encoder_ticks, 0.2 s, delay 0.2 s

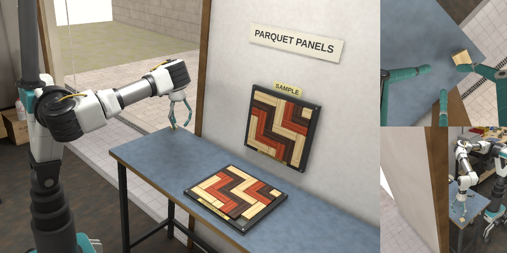R joints 111 5 -112 81 103 -69 48, 666 92 53, 9 3 -100, 91 41 10, 54, tips 0 -33 199, 29 17 199, -29 16 199. Torso joints 266. Base. Camera -162 -1114 797, 53 71 -46, 81 -58 5
3307,2106,775,2974,3218,1257,2599,54,0,-33,199,29,17,199,-29,16,199,266,0,0,2048

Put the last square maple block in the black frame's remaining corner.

3282,2022,776,2882,3217,1254,2616,54,0,-33,199,29,17,199,-29,16,199,266,0,0,2048
